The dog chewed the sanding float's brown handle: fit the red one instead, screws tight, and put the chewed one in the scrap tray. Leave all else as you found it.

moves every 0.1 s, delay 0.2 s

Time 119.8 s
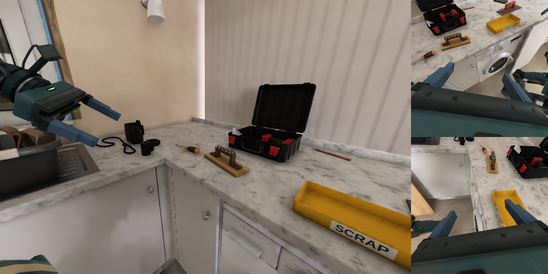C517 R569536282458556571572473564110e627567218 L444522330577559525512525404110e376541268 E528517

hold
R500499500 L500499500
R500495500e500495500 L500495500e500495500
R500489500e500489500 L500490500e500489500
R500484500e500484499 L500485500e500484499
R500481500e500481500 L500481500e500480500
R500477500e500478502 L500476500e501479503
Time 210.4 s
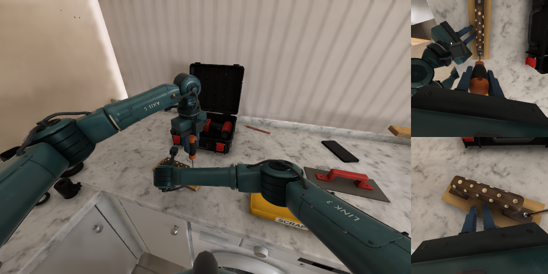C536 R466625355492573567599500511015e542569301 L487586348500600499575501566032e428545305 E500535

L499500501500560500500
L499500501500559499500
L499501501500560499500
L499501501500561500500
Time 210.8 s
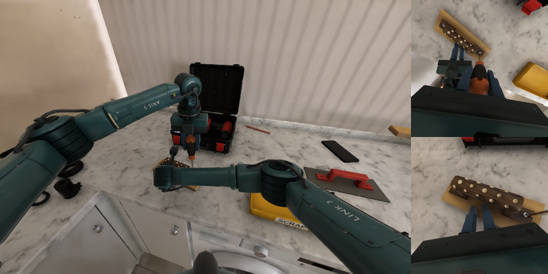C536 R466625355492573567599500511015e542569301 L487586348499600499596501472032e427543305 E500535

L499500501500560500500
L499500502500560500500
L498500502500560500500
L499501502500560500500
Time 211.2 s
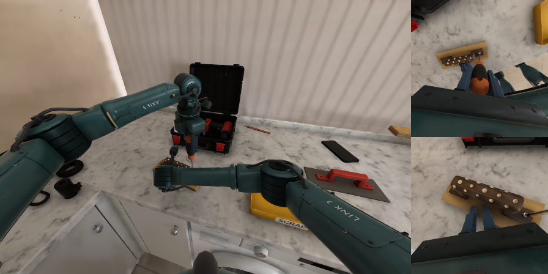C536 R466625355492573567599500511015e542569301 L487586348499600500537501407032e427542305 E500535

L499501502500561500500
L500500502500560500500
L500500502500561500500
L500500502500561500500
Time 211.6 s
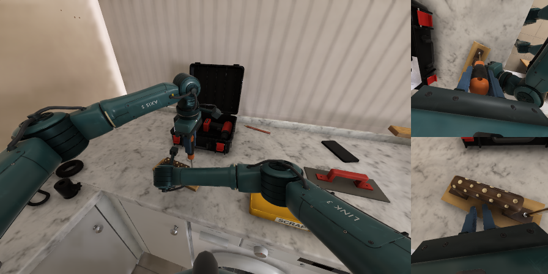C536 R466625355492573567599500511015e542569301 L486586348499600501461501408032e426542305 E500535

L500500501500561500500
L501500501500561500500
L501501501500560500500
L501501502500561500500
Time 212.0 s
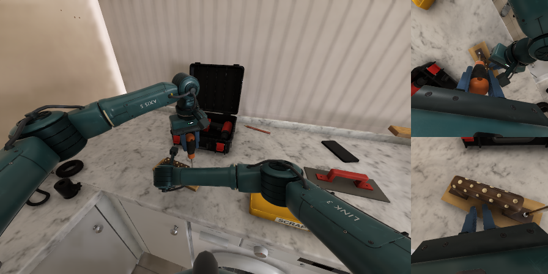C536 R466625355492573567599500511015e542569301 L486586349500600502404501473032e425541305 E500535

L501501501500557500500
L501506501500535500500
L500511501500513500500
L499509501
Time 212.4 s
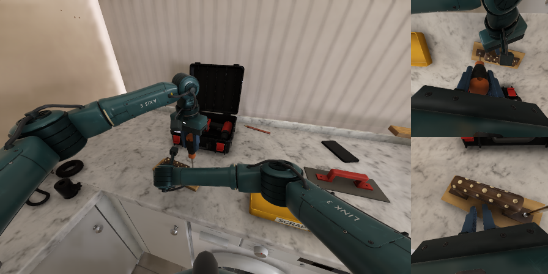C536 R466625355492573567599500511015e542569301 L487586349501600501418501557032e426541305 E500535

hold
hold
L499505501499475500500
L499504501499450500500
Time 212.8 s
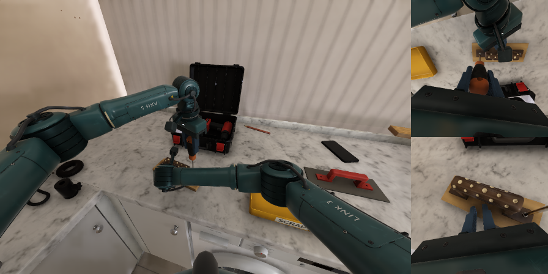C536 R466625355492573568599500511015e542569301 L487588349502600501425501566032e426542305 E500535

L499504500500439500500
L498503500500439500500
L498503500499439500500
L499503500499439500500
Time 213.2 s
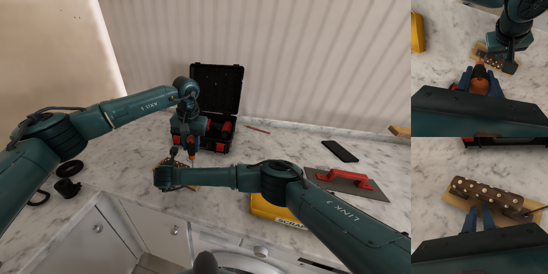C536 R466625355492573568599500511015e542569301 L487588349501600502401501515032e425542305 E500535

L499504499499438500500
L500504499499438500500e502507500
L500504499499439500500
L500503499499438500500
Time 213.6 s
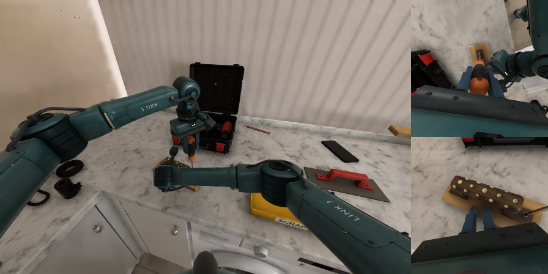C536 R466625355492573568599500511015e542569301 L486588349500600503435502424032e426543305 E500535

L500503500499438500500
L500503500498438500500
L500504500499439499500
L500504500499439500500
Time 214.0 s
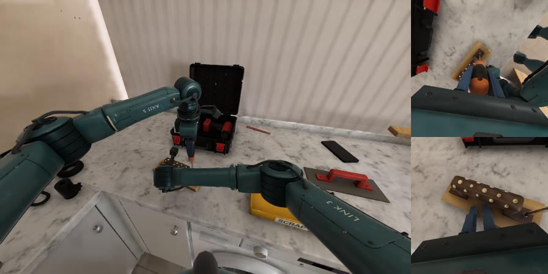C536 R466625355492573567599500511015e542569301 L487588348498600502519502402032e427544305 E500535

L500504500499438500500
L500504501499439500500
L500504501499439500500
L500504501499439500500
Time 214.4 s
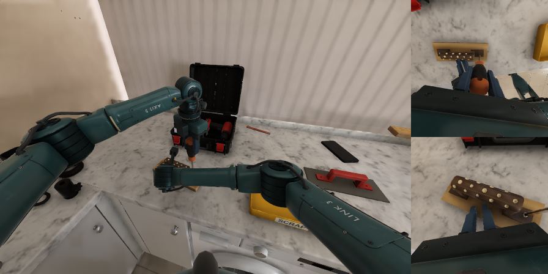C536 R466625355492573568599500511015e542569301 L487588348498600500583502444032e428545305 E500535

L500504500499438500500
L500504500499439500500
L500504500499438500500
L500503501499442500500
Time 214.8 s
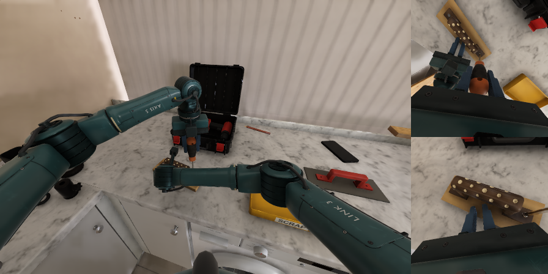C536 R466625355492573568599500511015e542569301 L487588348499600499596501529032e428546305 E500535

L500498500499463500500
L500494500499490500500
L500493500499522500500e499490500
L500496500499547499500e498488500
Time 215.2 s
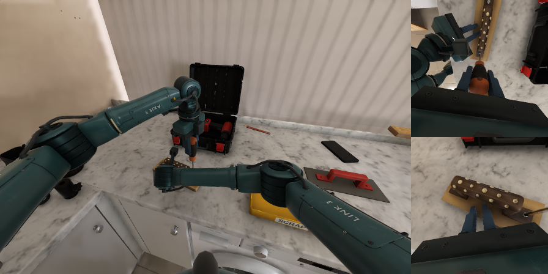C536 R466625355492573567599500511015e542569301 L487588348500600499550500587032e428547305 E500535

L499499500500558499500e498493500
L499500500500559500500
L499500500501561500500
L499500501500561500500
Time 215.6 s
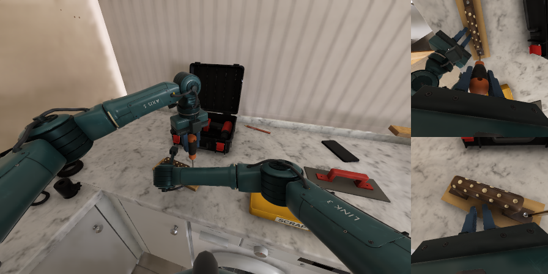C536 R466624355492573567599500511015e542569301 L487585348500600498588501548032e428543305 E500535

L498500501500560500500
L499501501500561500500
L499501501500560499500
L499500501500560500500
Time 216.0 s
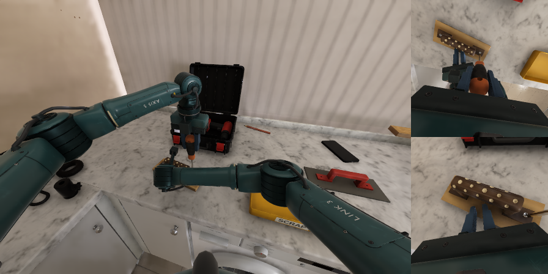C536 R466625355492573567599500511015e542569301 L487585348498600499592501460032e427542305 E500535

L498500502500560500500
L499500502500560500500
L499500502500560500500
L500500502500560500500
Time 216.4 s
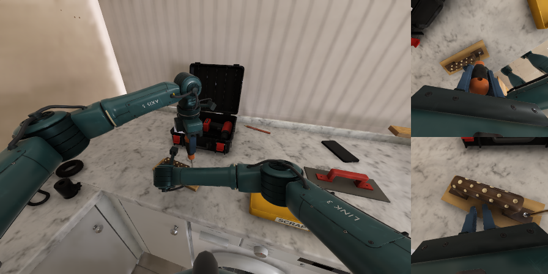C536 R466625355492573567599500511015e542569301 L486585348498600501527501404032e427541305 E500535

L500501502500561500500
L500501502500561500500
L500501502500560500500
L500500501500561500500
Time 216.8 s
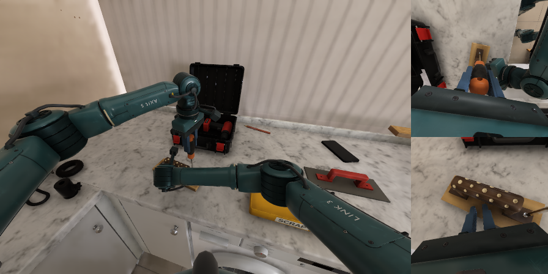C536 R466625355492573567599500511015e542569301 L486585348499600502442501419032e426540305 E500535

L501500501500560500500
L501500501500561500500
L501501501500560500500
L501502501500556501500
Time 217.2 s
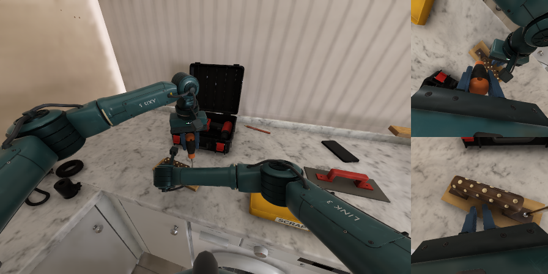C536 R466625355492573567599500511015e542569301 L487585349501600502400501506032e425540305 E500535

L500506501500535501500
L500510501500513500500
L500509501
hold
